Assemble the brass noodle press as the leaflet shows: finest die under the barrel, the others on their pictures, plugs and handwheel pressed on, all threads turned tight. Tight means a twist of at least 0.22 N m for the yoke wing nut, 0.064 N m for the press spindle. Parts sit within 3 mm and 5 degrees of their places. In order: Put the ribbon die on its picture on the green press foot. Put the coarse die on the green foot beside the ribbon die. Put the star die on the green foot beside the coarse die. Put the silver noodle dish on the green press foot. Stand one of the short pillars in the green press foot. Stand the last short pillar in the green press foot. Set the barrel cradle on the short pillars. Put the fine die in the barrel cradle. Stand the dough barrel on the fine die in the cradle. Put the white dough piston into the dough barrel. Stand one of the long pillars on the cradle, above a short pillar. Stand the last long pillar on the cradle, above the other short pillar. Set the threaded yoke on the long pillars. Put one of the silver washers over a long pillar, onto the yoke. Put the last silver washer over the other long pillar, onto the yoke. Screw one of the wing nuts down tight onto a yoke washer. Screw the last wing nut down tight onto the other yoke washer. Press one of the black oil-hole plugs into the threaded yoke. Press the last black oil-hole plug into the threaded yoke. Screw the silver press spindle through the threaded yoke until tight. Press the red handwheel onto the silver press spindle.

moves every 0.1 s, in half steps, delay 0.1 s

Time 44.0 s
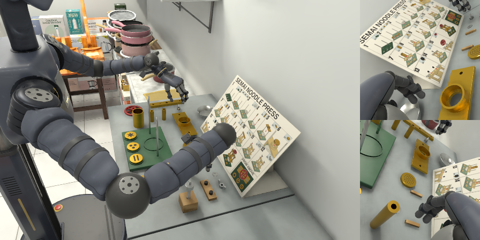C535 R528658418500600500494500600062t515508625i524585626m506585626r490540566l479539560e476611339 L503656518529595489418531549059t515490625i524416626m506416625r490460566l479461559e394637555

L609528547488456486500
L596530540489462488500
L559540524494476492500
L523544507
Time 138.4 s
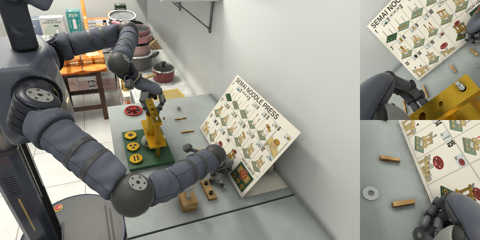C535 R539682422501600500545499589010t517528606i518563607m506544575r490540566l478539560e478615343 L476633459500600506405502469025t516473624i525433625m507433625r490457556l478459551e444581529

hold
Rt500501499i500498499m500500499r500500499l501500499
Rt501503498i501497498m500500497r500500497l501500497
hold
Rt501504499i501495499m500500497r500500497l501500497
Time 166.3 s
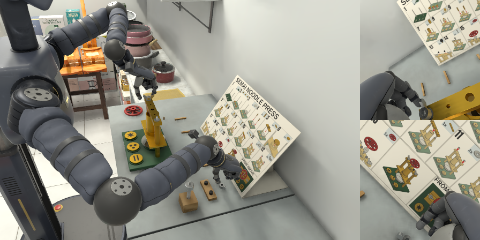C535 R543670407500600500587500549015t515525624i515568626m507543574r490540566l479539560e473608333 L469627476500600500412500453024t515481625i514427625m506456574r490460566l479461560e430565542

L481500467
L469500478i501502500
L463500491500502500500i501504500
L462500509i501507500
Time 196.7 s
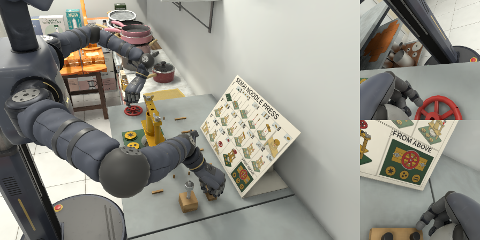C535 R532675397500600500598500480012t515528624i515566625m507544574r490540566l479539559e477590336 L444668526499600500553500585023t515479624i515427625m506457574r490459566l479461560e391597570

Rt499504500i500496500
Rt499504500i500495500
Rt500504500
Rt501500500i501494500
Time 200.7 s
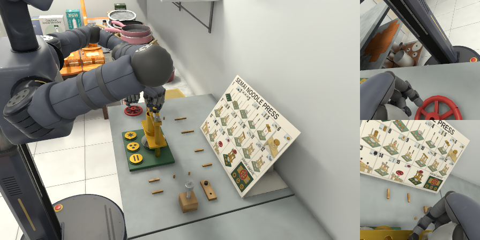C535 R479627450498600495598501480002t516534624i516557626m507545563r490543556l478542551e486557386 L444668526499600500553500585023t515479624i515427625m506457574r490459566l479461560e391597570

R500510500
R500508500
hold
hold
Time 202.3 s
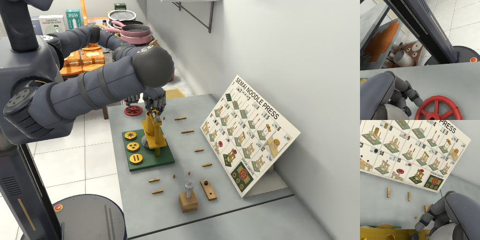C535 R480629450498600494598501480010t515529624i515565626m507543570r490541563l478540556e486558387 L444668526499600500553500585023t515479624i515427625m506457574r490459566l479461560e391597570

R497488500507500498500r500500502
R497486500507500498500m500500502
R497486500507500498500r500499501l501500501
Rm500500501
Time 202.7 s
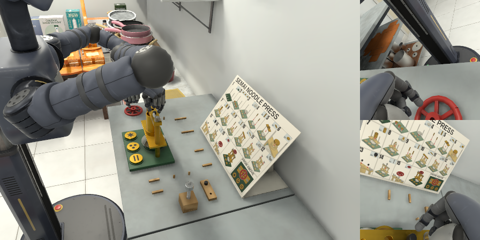C535 R479627450499600499598500480010t515529624i515565626m506544573r490541565l478540558e486558385 L444668526499600500553500585023t515479624i515427625m506457574r490459566l479461560e391597570

hold
hold
Rt499505500i500493500
hold
Rt500505500i501493500
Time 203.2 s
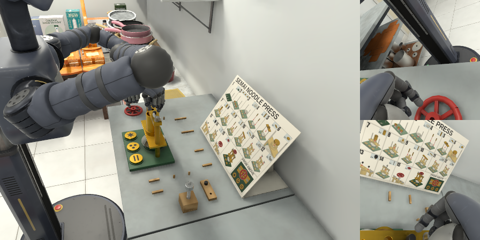C535 R479626450500600500598500480009t515530625i515563626m506544574r490540566l479540559e486557384 L444668526499600500553500585023t515479624i515427625m506457574r490459566l479461560e391597570

Rt500505500i501493500
Rt500505500i501493499
Rt500505500i501494499
R500502500t500505500
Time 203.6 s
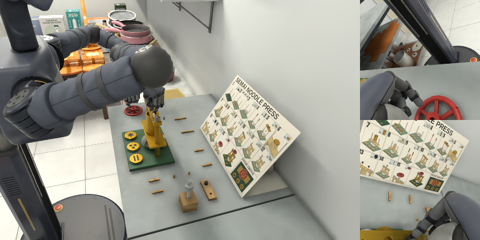C535 R479626450500600500598500480000t515537625i517552626m506544574r490540566l479540559e486557384 L444668526499600500553500585023t515479624i515427625m506457574r490459566l479461560e391597570

R500508500
R500512500t501508497i501491497
R499512499t502518493i503482493m500500497r500500498l500500498
R499516499t503527487i505473486r500500497
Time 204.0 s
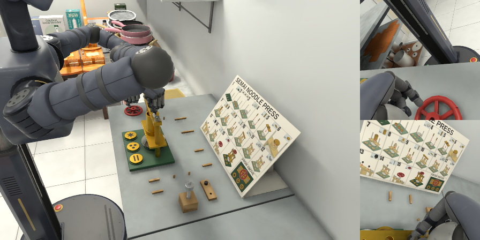C535 R479627450500600500598500480000t515540625i517551625m506544574r490540566l479540559e486558384 L443668526500600500553500585023t515479624i515427625m506457574r490459566l479461560e391597570

R499520499t504529486i506471484m500500497r500500497l500500497
R499522499i506472485m500500497r500500497
Rt504527487m500500497r500500497l501501498
Rm500500497r500500497l501501498
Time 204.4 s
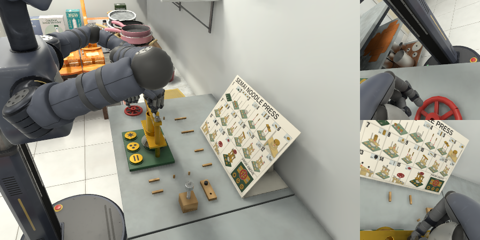C535 R479627450501600501598499479000t514542624i517550625m506544569r490540562l479540556e486558384 L443668526500600500553500585023t515479624i515427625m506457574r490459566l479461560e391597570

Rm500500497r500500497l500501498
Rm500500497l500500498
Rm500500497r500501498l500500498
Rm500500497l500501498
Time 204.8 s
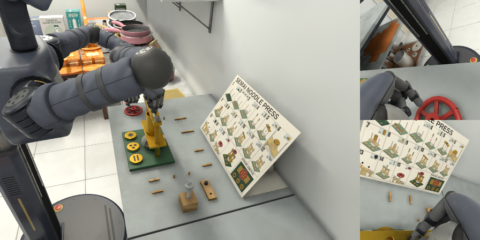C535 R479628450501600501598499479000t514542624i517550625m506544565r491540559l479541553e486558384 L443668526500600500553500585023t515479624i515427625m506457574r490459566l479461560e391597570

Rm500501498r499501498 L504500501
Rr499501499l500501499
hold
Rr500502499
hold
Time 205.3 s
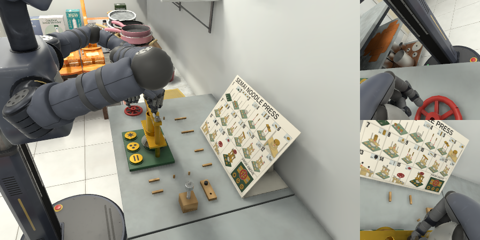C535 R479628450501600501598499479000t514542624i517550625m506545563r490541557l478542551e486558384 L444668526500600500553500585023t515479624i515427625m506457574r490459566l479461560e391597570

R503502500500500500500
hold
hold
hold
R500500500
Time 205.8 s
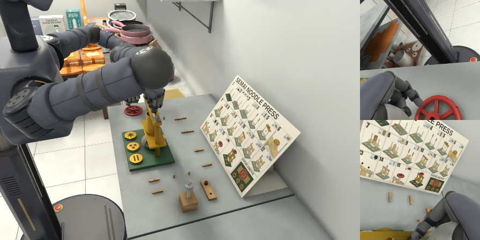C535 R480627450501600501598499479000t513542624i517549625m506545563r490543556l478542551e486558384 L444668526500600500553500585023t515479624i515427625m506457574r490459566l479461560e391597570

hold
Rt505526487i506473485
hold
Rt505525487i506475486
R499508499t504520489i505480489m500500501r500500501l500500501
R497518497499500501500t503504496i502497497m500499505r500500503l501498503
R496522499t502488499i500515501m500499508r500498508l500499505
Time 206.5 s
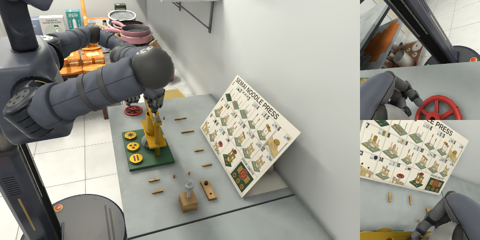C535 R480627450501600501598499479000t513541623i517549625m506545563r490543557l478542552e486558384 L444668526500600500553500585023t515479624i515427625m506457574r490459566l479461560e391597570

Rt501482501i499521502m500499509l500499504
Ri498522503m500499507r500499505l500499502
R500512500t500492501i498517501r500499503l500500502
Rt500499500i499504500m500500501r500500502l500500502
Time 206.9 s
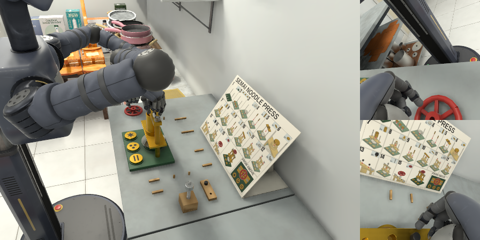C535 R479630450500600500598500479017t514525623i516570626m506543574r490541564l478540556e487560385 L444668526499600500553500585023t515479624i515427625m506457574r490459566l479461560e391597570

Ri499498500r500500501
Rt500502501i500495500
Rl501500501
Ri500498500
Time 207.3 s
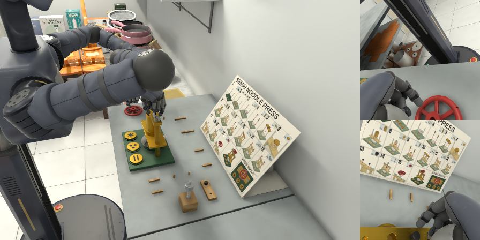C535 R479630450500600500598500479017t514525624i515570626m506543574r490540566l478540558e487560385 L444668526500600500553500585023t515479624i515427625m506457574r490459566l479461560e391597570

Ri499499500l500499501
Rl500499501
Rt501501500
Ri500498500
R500500500i500498499
R500490500i500497499
R500472500
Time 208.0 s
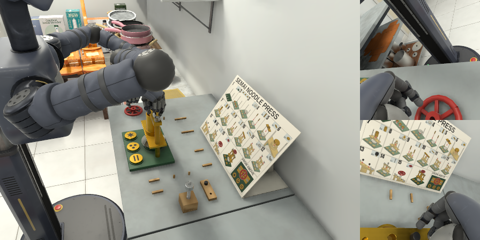C535 R479630450500600500598500479014t515527624i515569626m506543574r490540566l478539560e487560385 L444668526499600500553500585023t515479624i515427625m506457574r490459566l479461560e391597570

R500450500500498500500i500500501
R500430500i500501501e472446480
R520436483500494500500i500501500e469448453
R547462459500486500500e481484416
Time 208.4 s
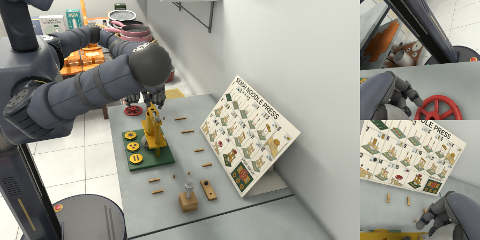C535 R479620450500600500598500480014t515527624i515568626m506543574r490540566l478539560e484553382 L444668526499600500553500585023t515479624i515427625m506457574r490459566l479461560e391597570

R572498435500484500500e496526391
R588528423500484500500e498550385
R593546420500484500500e495570386
R591550423500484500500
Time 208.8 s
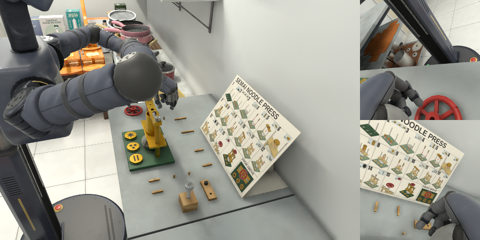C535 R493618438500600500600500491014t515527624i515568626m506543574r490540566l478539560e481556362 L444668526500600500553500585023t515479624i515427625m506457574r490459566l479461560e391597570

R588550423500484500500
R591548423501484499500
R591552423501484499500
R588558423501484499500e467544441
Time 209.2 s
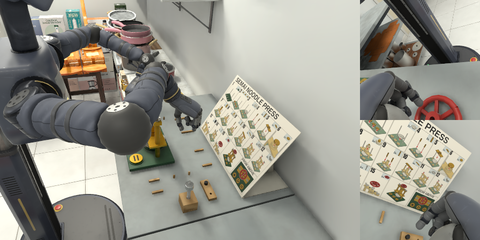C535 R512628421499600500600501503014t515527624i515568626m506543574r490540566l478539560e477571340 L444668526500600500553500585023t515479624i515427625m506457574r490459566l479461560e391597570

R572576438500486497500
R550598459500486497500
R527612479500488500500
R510614492500492500500e512534508
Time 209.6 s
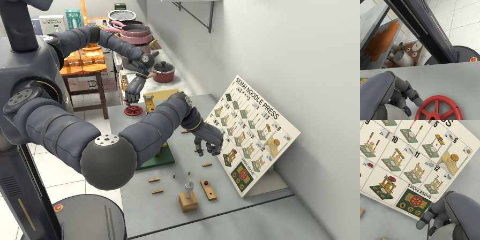C535 R528645408500600500599500514014t515527624i515568626m506543574r490540566l478539560e472580331 L444668526500600500553500585023t515479624i515427625m506457574r490459566l479461560e391597570

R500596500501494499500
R499570504
R500540503
R499516501
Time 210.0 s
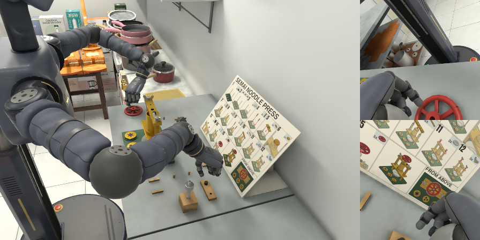C535 R529665407500600500598500519014t515527624i515568626m506543574r490540566l478539560e475587333 L444668526499600500553500585023t515479624i515427625m506457574r490459566l479461560e391597570

hold
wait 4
L499500499
hold
hold
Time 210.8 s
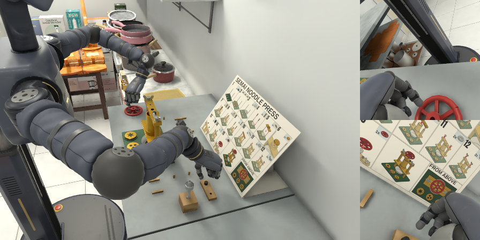C535 R529667407500600500598500519014t515527624i515568626m506543574r490540566l478539560e475588333 L444668526499600500553500585023t515479624i515427625m506457574r490459566l479461560e391597570

R500502500
R499516501
R499532501
R500538500
R500534500
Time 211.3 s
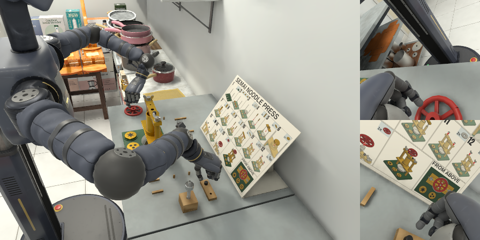C535 R529670407500600500598500519014t515527624i515568626m506543574r490540566l478539560e476589334 L444668526499600500553500585023t515479624i515427625m506457574r490459566l479461560e391597570

R499520501
hold
hold
hold
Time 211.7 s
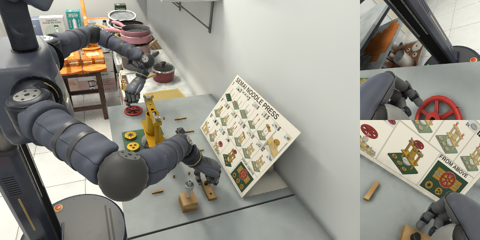C535 R529675408500600500598500519014t515527624i515568626m506543574r490540566l478539560e477591335 L444668526499600500553500585023t515479624i515427625m506457574r490459566l479461560e391597570

Rt500505500i500496500
hold
Ri500496500
Rt500504500i500496500
Rt500504500i500496500
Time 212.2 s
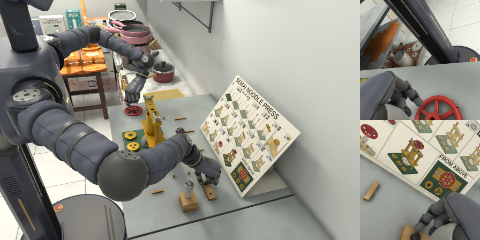C535 R529675408500600500598500519007t515532624i515564626m506543574r490540566l478539560e476591335 L444668526499600500553500585023t515479624i515427625m506457574r490459566l479461560e391597570

Rt500504500i501496500
Rt500504500i500501500
Rt500500499i500498500
Rt500504498i500494498m500500499l500500499
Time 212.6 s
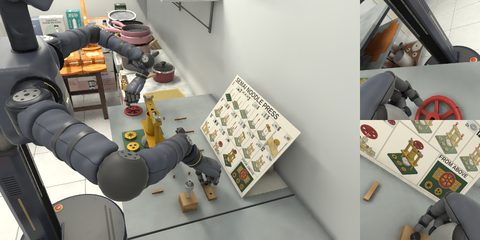C535 R529675408500600500598500519003t515535625i516562626m506543574r490540566l478539560e476591335 L444668526499600500553500585023t515479624i515427625m506457574r490459566l479461560e391597570

Rt500506498i501491497m500500497r500500497l501500497
R499486501i501491497
R495462509t501507498i502491497m500500497r500500497l501500497e500480500 Le500502500
R487432523t501509497m500500497r500500497l500500498e500470503
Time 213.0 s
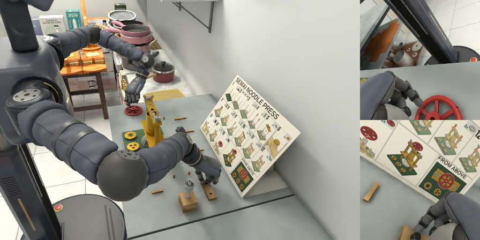C535 R529673408500600500598500519001t515535624i516559625m506544572r490540563l479539557e476591335 L444668526499600500553500585023t515479624i515427625m506457574r490459566l479461560e391597570

R480406544t501511496i501491497m500500497l500500498e505458510
R473390557i501489497m500500497r500500497l500501498 L499500501
R472382561
R468384563t501510497m500500497r500501497l501501498
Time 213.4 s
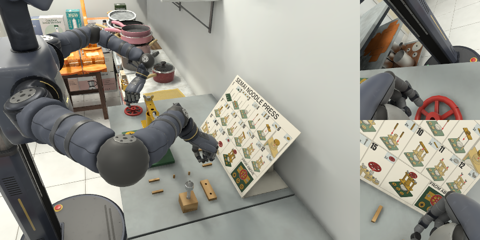C535 R524652417500600500598500519000t515536623i516560625m506544568r490540560l479540554e477583336 L444668526499600500553500585023t515479624i515427625m506457574r490459566l479461560e391597570

R464384564e513442539
R453396570m500500497r500501498l500501498e515438552
R435414579e518438567
R418440585t502511497m500501498r499501498
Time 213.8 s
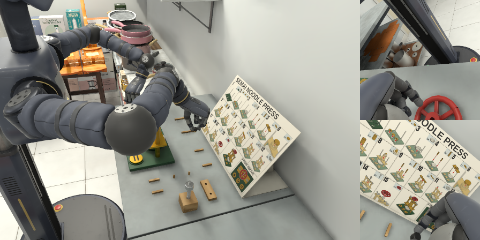C535 R515629432500600500598500519001t515536624i516559626m506544565r490541557l479541552e480571345 L444668526499600500553500585023t515479624i515427625m506457574r490459566l479461560e391598570

R405468587
R397488588
R394496588e516464614
R397498585e508466620
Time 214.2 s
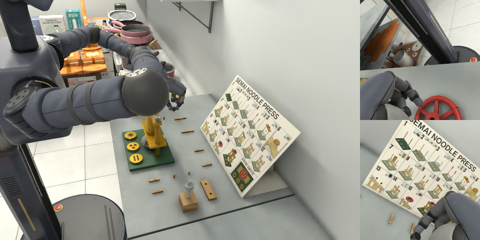C535 R494623450500600500598500519001t515536624i516559626m506545564r490542556l478541551e485562364 L444668526499600500553500585023t515479624i515427625m506457574r490459566l479461560e391597570

R401500580e499472620
R420508565e495486601
R450518541e496498567
R475520518
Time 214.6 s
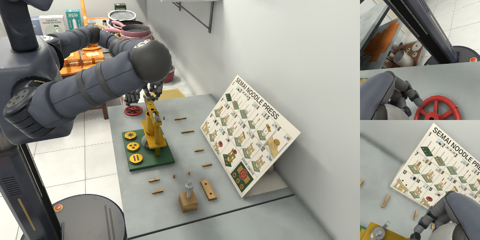C535 R475624466500600500598500519001t516536624i516559626m506545564r490542556l478541551e485556388 L443669526499600500553500585023t515479624i515427625m506457574r490459566l479461560e391598570

R493510505
hold
hold
hold
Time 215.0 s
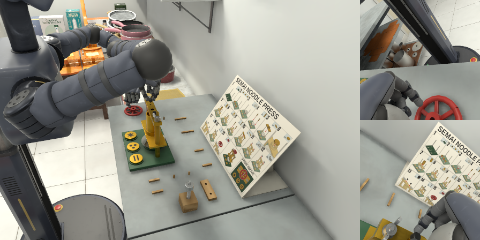C535 R474626467500600500598500519001t516536624i516559626m506545564r490542556l478541551e485556393 L444668526499600500553500585023t515479624i515427625m506457574r490459566l479461560e391598570

R499506499503500500500
R499514499
R499518499503500500500
R499514499
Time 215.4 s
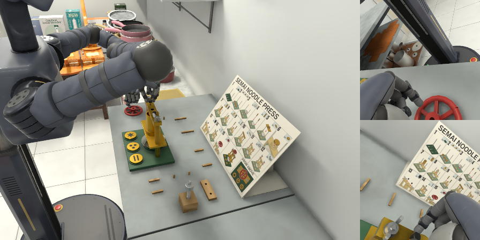C535 R473627467500600502598500519001t516536624i516559626m506545564r490542556l478541551e485557393 L444668526499600500553500585023t515479624i515427625m506457574r490459566l479461560e391598570

R499508499
R500504500
hold
hold
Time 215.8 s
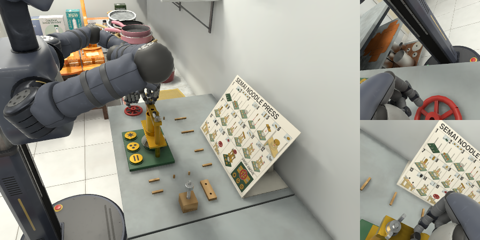C535 R473629467500600502598500519001t516536624i516559626m506545564r490542556l478541551e486559393 L444668526499600500553500585023t515479624i515427625m506457574r490459566l479461560e391598570

Rt501508497i501492497m500500499r500501500
Rt500503499i500497499m500500499
Rt500499500i500501500m500500501r500499500
Rt500498500i500502500m500500501r500499500
Rt500497500i500503500
Rt500496500i499504500
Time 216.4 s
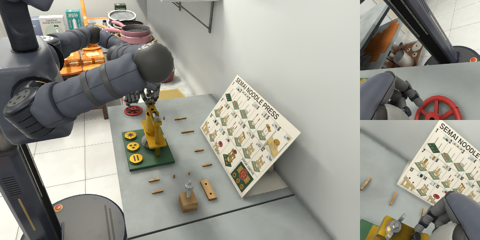C535 R473629467500600502598500519004t515534624i515561626m507545564r490541556l478541551e486559393 L444668526499600500553500585023t515479624i515427625m506457574r490459566l479461560e391598570

Rm500499501r500500501l500499501
Ri500501500m500499505r500499502l500499504
R500498500t500499500m500500505r500499506l500499503
R501488499497500500500t500499500m500500505r500499504l501499506
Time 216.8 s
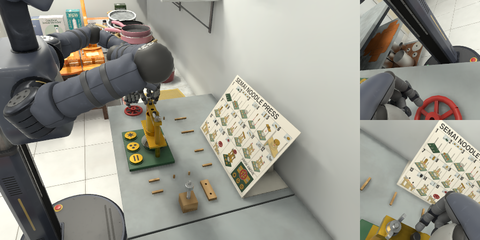C535 R473629467500600502598500519009t515531624i515565626m507544566r490541558l478540553e486559393 L444668526499600500553500585023t515479624i515427625m506457574r490459566l479461560e391598570

R501478499m500500502r500500503
R501482499497500500500m500500502r500500502
Rm500500502r500500502l500500502
Rr500500502
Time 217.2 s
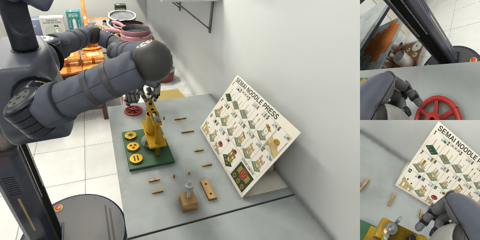C535 R473626467500600501598500519009t515530624i515565626m507544570r490540563l479539558e485557392 L444668526499600500553500585023t515479624i515427625m506457574r490459566l479461560e391598570

Rm499500502r500500502
Rt500503501i500494500m499500503r500500502
hold
Rt500504500i501493499
Rt500506500i501493500
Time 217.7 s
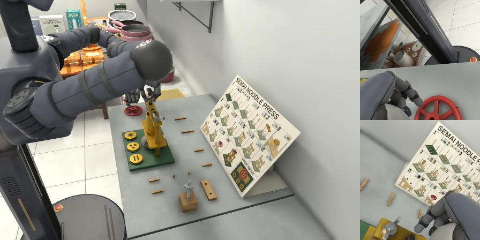C535 R474626467500600500598500519005t515532625i515560626m506544574r490540566l478539560e485557393 L444668526499600500553500585023t515479624i515427625m506457574r490459566l479461560e391598570

Rt500506500
Rt500505500i501494500
Rt500506499
R500506500t500504499i501495499
